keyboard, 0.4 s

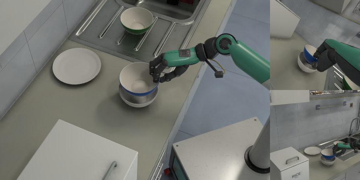R 101 1053 862, -47 88 -1, -88 -47 -2, 6, tips 22 45 152, 30 69 155, 5 73 155. Camera 1175, 1 79 61, 100 -1 0

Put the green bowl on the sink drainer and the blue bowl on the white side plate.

> r23 j1 x6
